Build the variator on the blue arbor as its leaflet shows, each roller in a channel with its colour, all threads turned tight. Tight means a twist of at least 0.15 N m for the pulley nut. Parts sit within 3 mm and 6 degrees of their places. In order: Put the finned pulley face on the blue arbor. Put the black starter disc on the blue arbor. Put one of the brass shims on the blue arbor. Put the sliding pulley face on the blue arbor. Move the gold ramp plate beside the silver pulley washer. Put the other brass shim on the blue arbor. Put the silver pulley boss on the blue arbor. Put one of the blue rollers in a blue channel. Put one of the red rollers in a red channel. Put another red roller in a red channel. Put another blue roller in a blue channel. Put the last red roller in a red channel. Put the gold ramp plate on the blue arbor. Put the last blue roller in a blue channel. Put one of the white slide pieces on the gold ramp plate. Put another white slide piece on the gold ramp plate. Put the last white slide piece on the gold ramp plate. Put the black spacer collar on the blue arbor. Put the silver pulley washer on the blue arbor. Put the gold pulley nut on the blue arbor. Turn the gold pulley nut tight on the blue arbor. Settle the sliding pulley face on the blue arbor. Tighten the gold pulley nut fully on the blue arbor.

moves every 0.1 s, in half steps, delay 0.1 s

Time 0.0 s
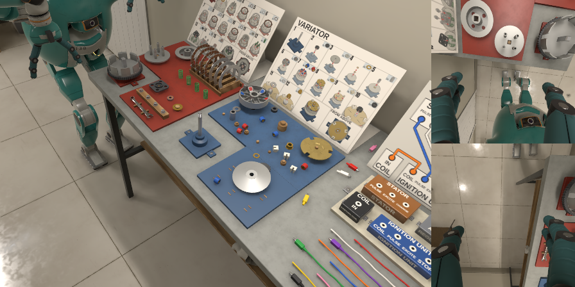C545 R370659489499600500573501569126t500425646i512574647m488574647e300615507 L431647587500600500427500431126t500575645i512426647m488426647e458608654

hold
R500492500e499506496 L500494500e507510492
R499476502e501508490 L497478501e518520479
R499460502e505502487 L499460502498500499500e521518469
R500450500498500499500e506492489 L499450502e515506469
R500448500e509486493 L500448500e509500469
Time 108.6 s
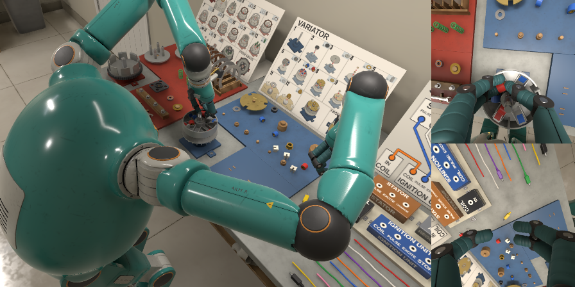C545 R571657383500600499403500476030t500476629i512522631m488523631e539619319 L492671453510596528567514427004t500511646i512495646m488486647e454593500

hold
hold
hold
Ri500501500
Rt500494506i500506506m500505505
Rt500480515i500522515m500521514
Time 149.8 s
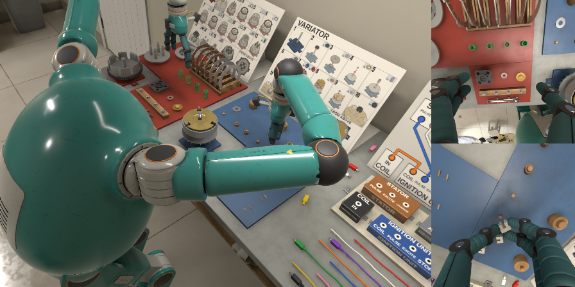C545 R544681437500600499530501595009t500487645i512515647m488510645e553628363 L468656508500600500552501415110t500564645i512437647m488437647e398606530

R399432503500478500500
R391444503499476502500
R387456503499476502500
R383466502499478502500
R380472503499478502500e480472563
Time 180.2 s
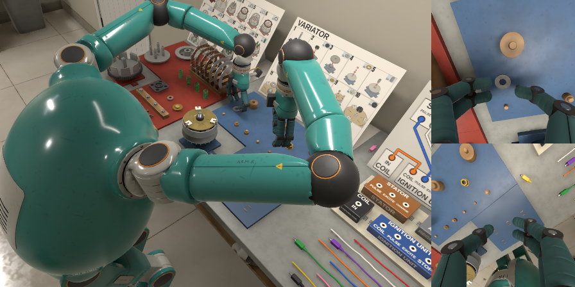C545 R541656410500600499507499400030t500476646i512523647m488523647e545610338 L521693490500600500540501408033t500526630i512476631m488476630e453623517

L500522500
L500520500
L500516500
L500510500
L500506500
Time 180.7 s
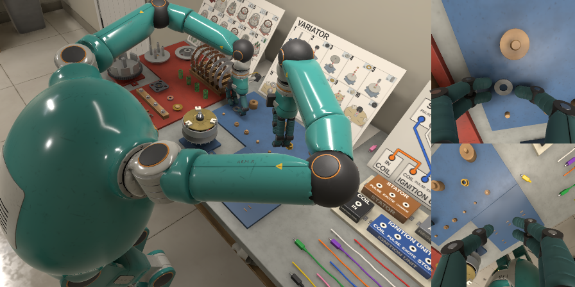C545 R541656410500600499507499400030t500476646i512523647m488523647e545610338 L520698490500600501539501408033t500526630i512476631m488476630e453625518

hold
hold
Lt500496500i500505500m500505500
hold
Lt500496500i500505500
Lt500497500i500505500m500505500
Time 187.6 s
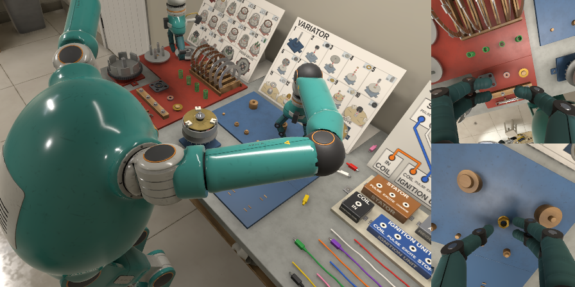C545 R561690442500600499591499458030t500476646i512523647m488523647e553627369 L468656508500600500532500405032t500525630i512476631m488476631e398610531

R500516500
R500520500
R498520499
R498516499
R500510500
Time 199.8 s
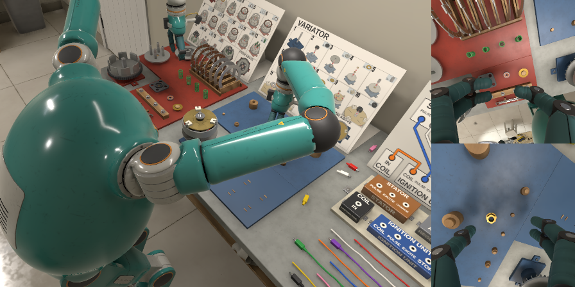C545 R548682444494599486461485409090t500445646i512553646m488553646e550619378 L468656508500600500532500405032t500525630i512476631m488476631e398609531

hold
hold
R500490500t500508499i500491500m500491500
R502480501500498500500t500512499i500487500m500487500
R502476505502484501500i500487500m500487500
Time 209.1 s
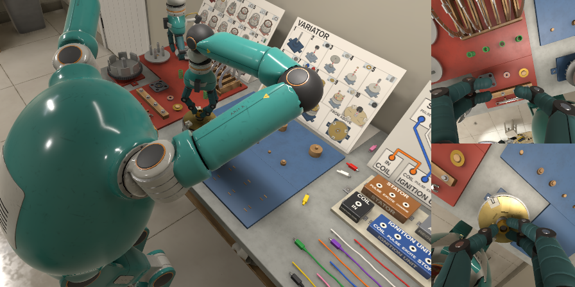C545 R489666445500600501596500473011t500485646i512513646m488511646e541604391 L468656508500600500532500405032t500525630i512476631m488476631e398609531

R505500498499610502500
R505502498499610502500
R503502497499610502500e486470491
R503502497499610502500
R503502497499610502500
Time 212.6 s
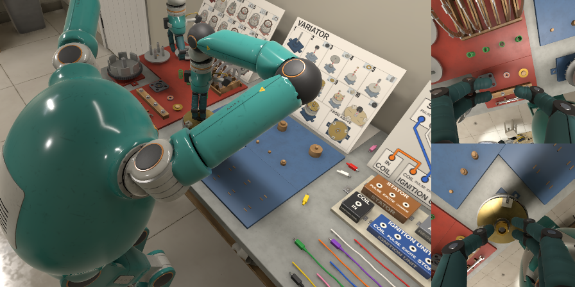C545 R490666445500600498501498400028t500477646i512522647m488522647e539599390 L468656508500600500532500405032t500525630i512476631m488476631e398609531

R500500500502388501500e511528506
R500500500500388500500
R500500500500388500500
R500500500500388500500e509524505
R500500500500388500500
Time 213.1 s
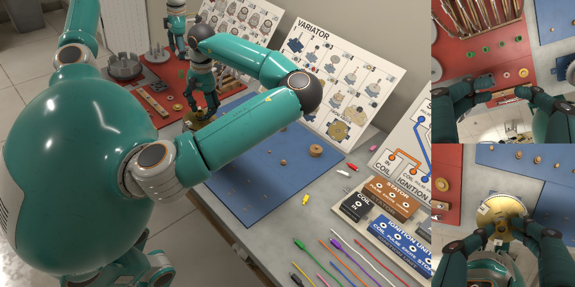C545 R490666445500600499587499450028t500477646i512522647m488522647e542608392 L468656508500600500532500405032t500525630i512476631m488476631e398609531

R500500500500390500500
R500500500499390502500e507530509
R500500500499388502500
R500500500502388501500e504522506
R500502500502388501500
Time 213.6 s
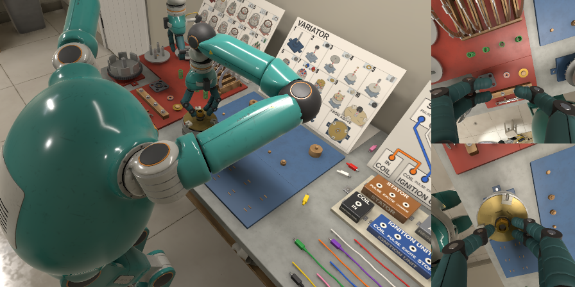C545 R490666445500600499587501550027t500477646i512522647m488522647e543615395 L468656508500600500532500405032t500525630i512476631m488476631e398609531

R500500500500388500500
R500500500500388500500
R500502500500388500500e501524509
R500500500500396500500e498492499
R500500500500434500500
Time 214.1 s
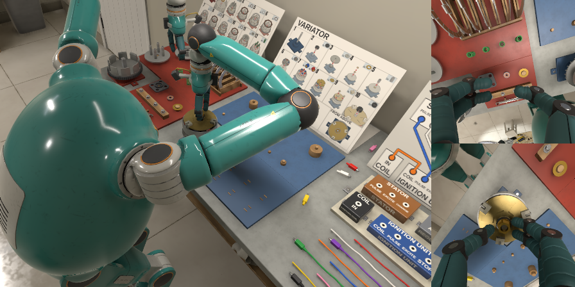C545 R490666445500600499501501600027t500477646i512522647m488522647e544622397 L468656508500600500532500405032t500525630i512476631m488476631e398609531

hold
hold
hold
R497500501t500505500i500495500m500495500
R495500502i500494500
R497500503t500505500m500495500
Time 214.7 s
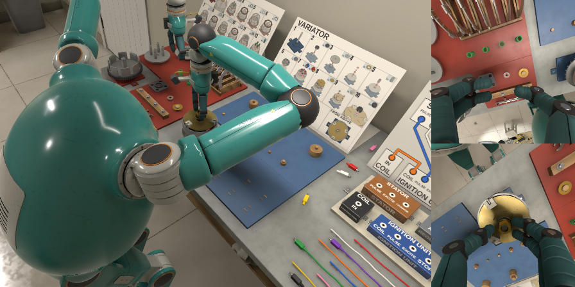C545 R490666445500600499482501598026t500478646i512521647m488521647e544621397 L468656508500600500532500405032t500525630i512476631m488476631e398609531

Rt500505500i500494500m500495500
Rt500501500i500499500m500499500
Rt500504499i500497499m500498499
Rt500507497i500496498m500496498
R500500500500506500500t500504498i500498499m500498499
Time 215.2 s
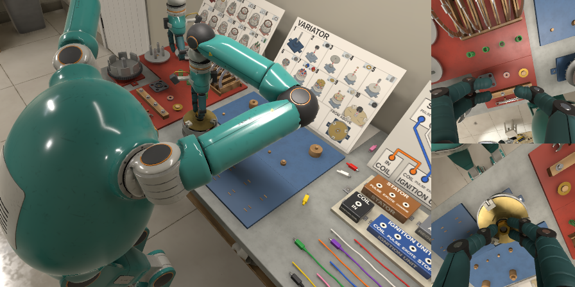C545 R489666445500600499483501598014t500483646i512514646m488515646e544621397 L468656508500600500532500405032t500525630i512476631m488476631e398609531

R500500500500542500500t500505498i500497499m500497499e501484492
R499500502500582500500t500505498m500496499
R499500502500602500500t500506498i500497499
R499500502500606500500
R500500500500606500500e494472492
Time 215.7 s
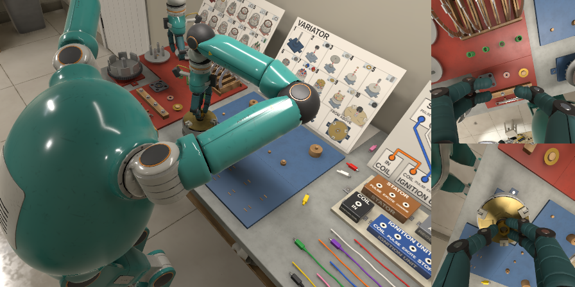C545 R489666445500600499541501591012t500484645i512512646m488514646e543617396 L468656508500600500532500405032t500525630i512476631m488476631e398609531

R500500500500604500500t500507498i500497499m500496499
R502500501500604500500t500505498m500497499
R502500501498606499500i500497499e494474492
R502500501498606499500
R500500500500604500500t500506498m500497499
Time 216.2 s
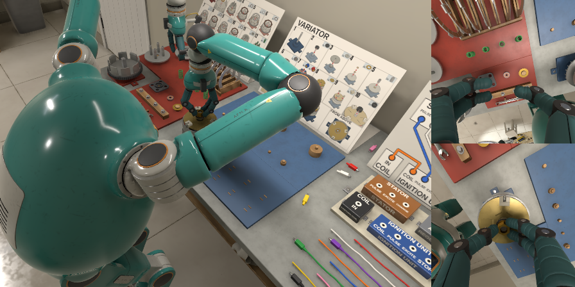C545 R489667445500600499599500517011t500485645i512512646m488514646e542610394 L468656508500600500532500405032t500525630i512476631m488476631e398609531

R500500500501604498500t500507498i500496499m500496499e491468490
R503500499498606499500t500506498i500497499m500497499
R501500498498606499500
R501500498500604500500t500507498i500497499e488470492
R501500498500604500500t500508497i500496498m500496499
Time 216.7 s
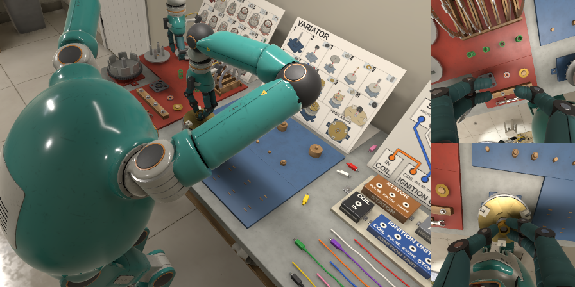C545 R489667446500600499569499428011t500485645i512512646m488513646e540603392 L468656508500600500532500405032t500525630i512476631m488476631e398609531

R501500498498606499500i500495498
R501500498498606499500
R499500497500604500500e484470492
R499500497501604498500
R498500499498604499500
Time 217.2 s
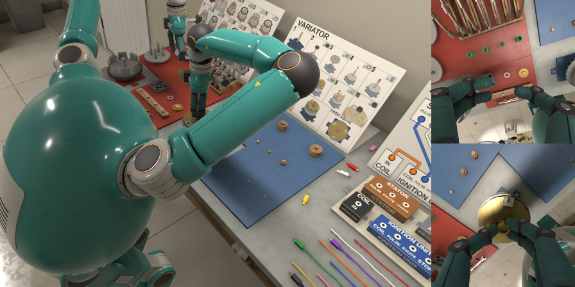C545 R489667446500600499479499402011t500485645i512512646m488513646e536595390 L468656508500600500532500405032t500525630i512476631m488476631e398609531

R498500499498606499500e480468495
R498500499500606500500
R498500499500604500500
R498500499500604500500
R498500499500604500500e486484497
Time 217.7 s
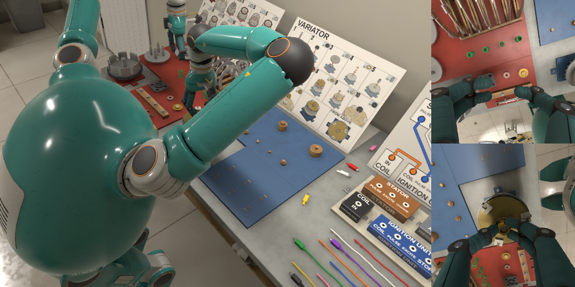C545 R490667445500600499407499463011t500485645i512512646m488513646e531587388 L468656508500600500532500405032t500525630i512476631m488476631e398609531

R497500501500604500500
R497500501500606500500
R497500501501598498500
R497500501500562500500
hold
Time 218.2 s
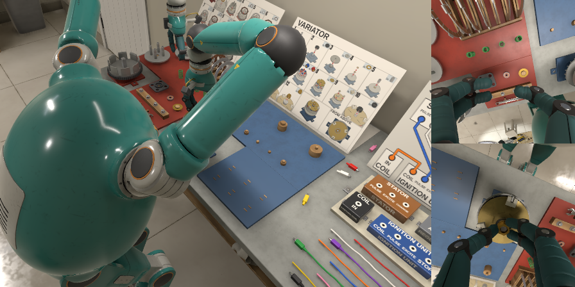C545 R490667445500600499414501551011t500485645i512512646m488513646e526581387 L468656508500600500532500405032t500525630i512476631m488476631e398609531

hold
hold
R497500501500496500500t500506498i500497499m500497499
R497500501500490500500t500502500i500499500m500499500
R497500501501488498500t500499500i500501500m500501500
R497500501503482499500t500498500i500502500m500502500
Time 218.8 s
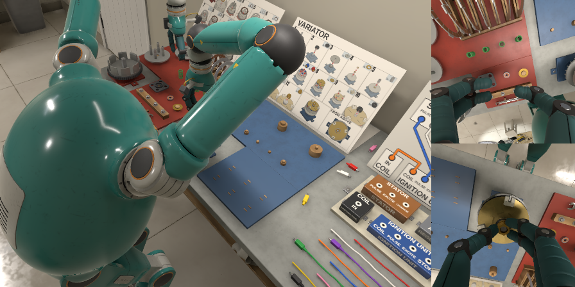C545 R490667445500600499415501553011t500484646i512512646m488513646e526581387 L468656508500600500532500405032t500525630i512476631m488476631e398609531

R497502501500446500500t500497500i500504500m500504500
R500502500500410500500t500497499i500505500m500505500
R502500501500394500500t500495499i500507500m500506500
R502500501500390500500t500496499
R500500500500388500500t500498500e521530507
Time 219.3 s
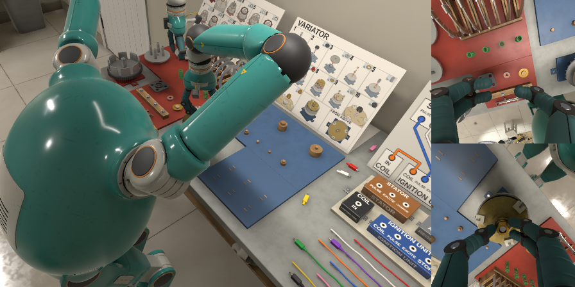C545 R489667445500600500400500497022t500479645i512517646m488518646e530586388 L468656508500600500532500405032t500525630i512476631m488476631e398609531

R500500500500390500500
R500500500500390500500i500501501
R500500500500390500500
R500500500500390500500e514528507
R500500500500388500500
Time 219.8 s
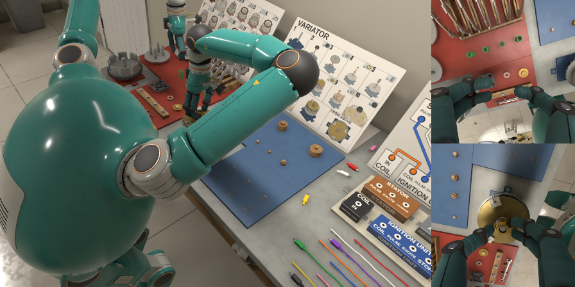C545 R489667445500600500451500413027t500477645i512521647m488521646e536595389 L468656508500600500532500405032t500525630i512476631m488476631e398609531

R500500500500388500500
R500500500500390500500e512528508
R500500500500390500500
R500500500500390500500
R500502500500390500500e507526509
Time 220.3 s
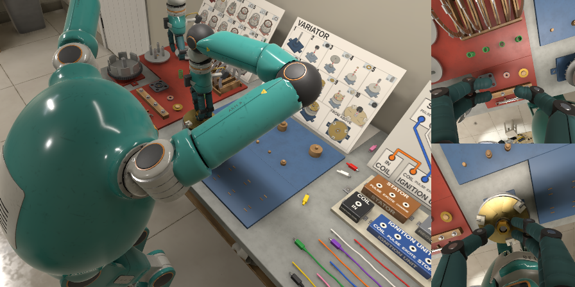C545 R489667445500600499550499413027t500477645i512521647m488521646e540603391 L468656508500600500532500405032t500525630i512476631m488476631e398609531

R500500500500390500500
R500500500500388500500
R500500500500388500500e508526507
R500500500500390500500
R498500499500390500500
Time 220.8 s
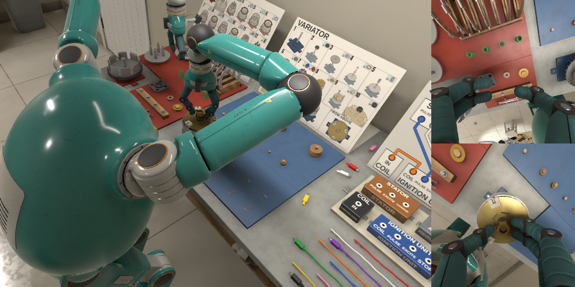C545 R489667445500600499600500498027t500477645i512521647m488521646e542610394 L468656508500600500532500405032t500525630i512476631m488476631e398609531

R500502500500390500500e506526508
R500500500500390500500
R500500500500390500500
R500500500500388500500e503528510
R500500500500388500500
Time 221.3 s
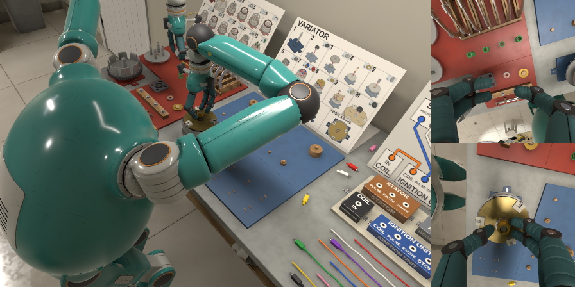C545 R489667445501600499554500584027t500477645i512521647m488521646e544618396 L468656508500600500532500405032t500525630i512476631m488476631e398609531

R500500500500398500500e502518505
R500502500500436500500
R500500500500476500500
hold
hold
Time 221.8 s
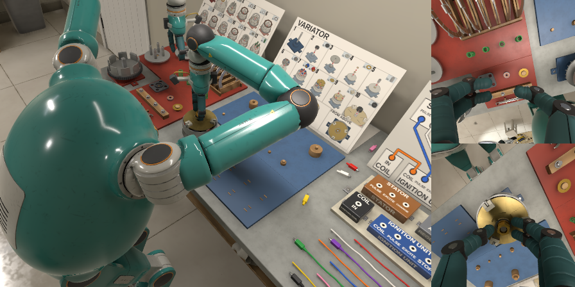C545 R489667445501600500486501599027t500477645i512521647m488521646e544622397 L468656508500600500532500405032t500525630i512476631m488476631e398609531

Rt500504500i500495499m500497500
Ri500494499m500496500
Rt500504500i500495500
Rt500504500i500496500m500496500
Rt500504500i500496500m500496500
Rt500504500i500497500m500496500
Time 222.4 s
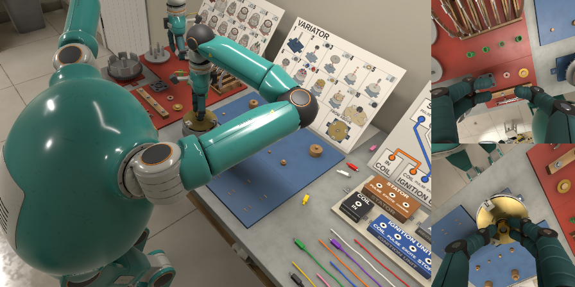C545 R489667445500600499486501599017t500482645i512515646m488516646e544622397 L468656508500600500532500405032t500525630i512476631m488476631e398609531

Rt500501500i500499500m500501500
Rt500504498i500498499m500498499
Rt500507497i500496498m500496498
Rt500505498i500497499m500497499
R502500501500508500500m500497499
R502500501500546500500t500505498
R500500500500588500500
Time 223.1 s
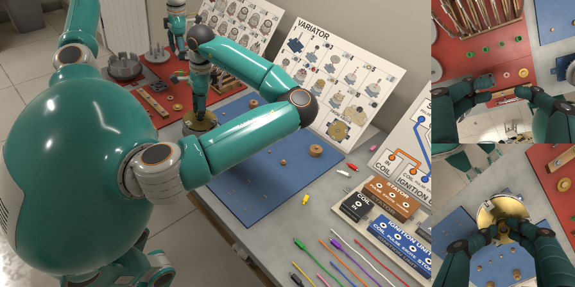C545 R489667445500600499492501600012t500484645i512512646m488515646e544622397 L468656508500600500532500405032t500525630i512476631m488476631e398609531

R500500500500608500500m500497499
R502500501500612500500t500506498i500497499m500496499e497472490
R502500501500612500500t500507498m500495499
R502500501500612500500i500496499e495472490
R502500501500612500500
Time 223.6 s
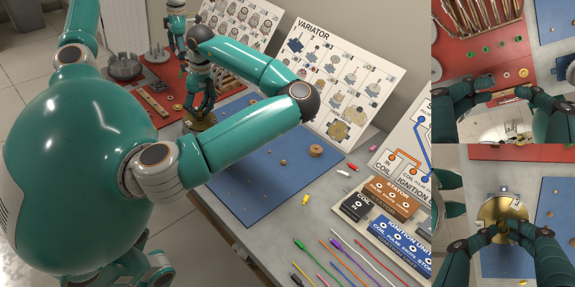C545 R489667445500600499580500561011t500484645i512512646m488514646e543616395 L468656508500600500532500405032t500525630i512476631m488476631e398609531

R502500501500612500500t500508497i500495498
R502500501500612500500i500496498e493468489
R502500501500612500500
R501500498500612500500
R501500498500612500500
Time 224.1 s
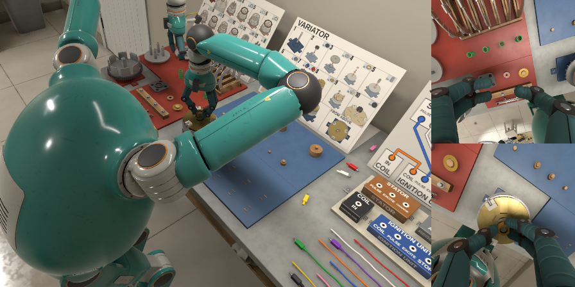C545 R489667446500600499593500462011t500484645i512511646m488514646e542608393 L468656508500600500532500405032t500525630i512476631m488476631e398609531

R501500498500612500500e491470490
R501500498500612500500
R501500498500612500500e486466491
R501500498500612500500
R501500498500612500500
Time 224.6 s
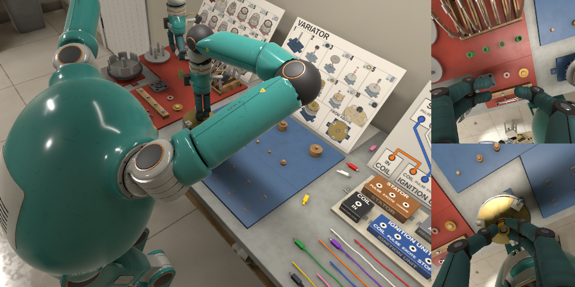C545 R489667446500600500514500401011t500485645i512511646m488514646e539601391 L468656508500600500532500405032t500525630i512476631m488476631e398609531

R501500498500612500500
R498500499500612500500e481466493
R498500499500612500500
R498500499500612500500
R498500499499612502500e479468493
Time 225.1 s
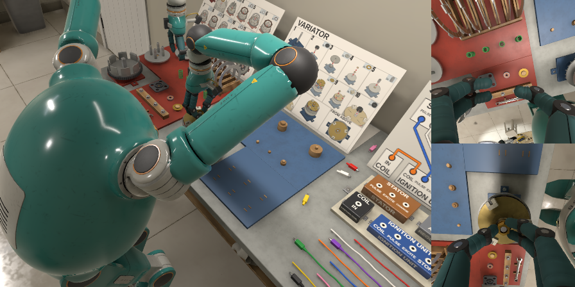C545 R490667445501600500421500438011t500485645i512511646m488514646e535592389 L468656508500600500532500405032t500525630i512476631m488476631e398609531

R498500499499612502500
R498500499500612500500
R497500501500612500500
R497500501500604500500
R499500502500566500500
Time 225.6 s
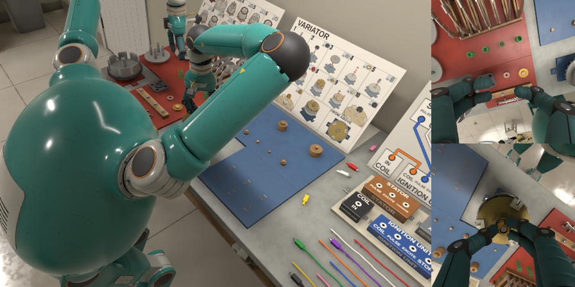C545 R490667445500600499407500536011t500485645i512511645m488513646e529584388 L468656508500600500532500405032t500525630i512476631m488476631e398609531

R499500502500524500500
hold
hold
R499500502500494500500t500504498i500498499m500498499
R499500502500490500500t500499500i500499500m500499500
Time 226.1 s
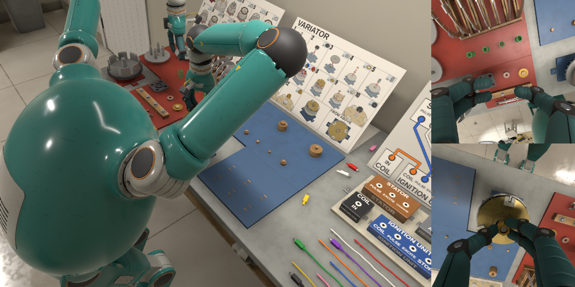C545 R490667445500600499416501554011t500485645i512511645m488514646e527582387 L468656508500600500532500405032t500525630i512476631m488476631e398609531

R499500502502490501500t500498500i500502500m500502500
R499500502502482501500t500498500i500503500m500503500
R500500500500448500500t500497500i500505500m500505500e510510501
R500500500500410500500t500496500i500507500m500506500
R500500500500392500500t500495500i500507501
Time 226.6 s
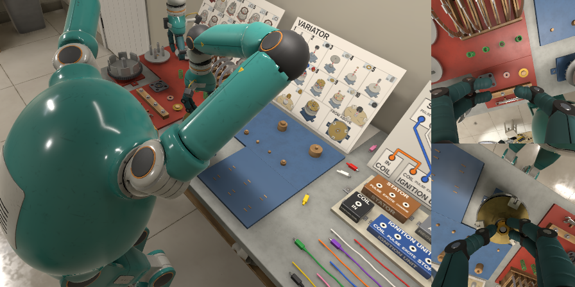C545 R489667445500600500403500526019t500480645i512515646m488517646e528584387 L468656508500600500532500405032t500525630i512476631m488476631e398609531

R501502498500390500500
R500500500501390498500t500499500e519528507
R500500500501388498500
R500500500500388500500i500501500
R500500500500388500500e517530506
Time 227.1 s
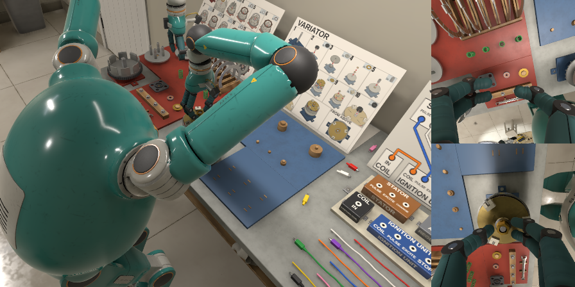C545 R489667445500600500429500430027t500477645i512521646m488521646e535592389 L468656508500600500532500405032t500525630i512476631m488476631e398609531

R500500500500388500500
R500502500500388500500m500501500
R500500500500390500500e512528508
R500500500501390498500
R500500500501388498500
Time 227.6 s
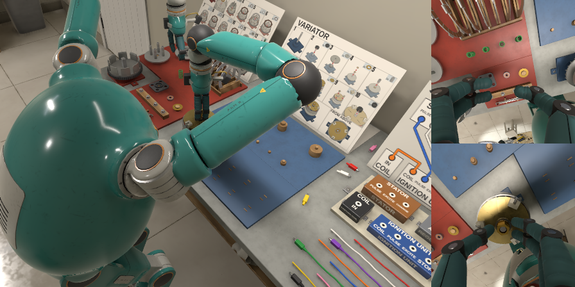C545 R489667445500600500524500403027t500477645i512521646m488521646e539600391 L468656508500600500532500405032t500525630i512476631m488476631e398609531

R500502500500388500500e510528508
R500500500500388500500
R500500500500388500500
R500500500500388500500e508526507
R500500500500390500500
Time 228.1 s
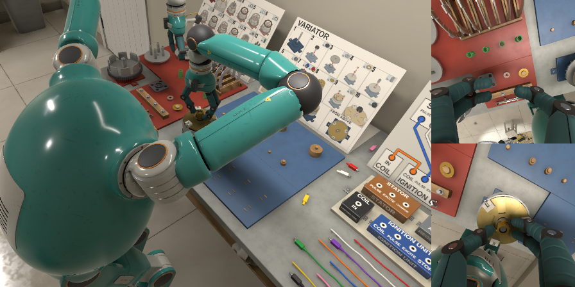C545 R489667445500600500596500472027t500477645i512521646m488522646e542608393 L468656508500600500532500405032t500525630i512476631m488476631e398609531

R500500500500390500500
R500502500500388500500e506526508
R500500500500388500500
R500500500500388500500
R500500500500388500500e504524508
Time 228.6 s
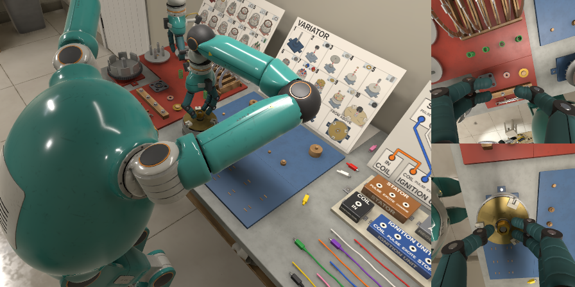C545 R489667445500600499573500568027t500477645i512521646m488522646e543615395 L468656508500600500532500405032t500525630i512476631m488476631e398609531

R500500500500390500500
R500500500502390501500
R501502498500388500500
R500500500500388500500e499518508
R500500500500396500500
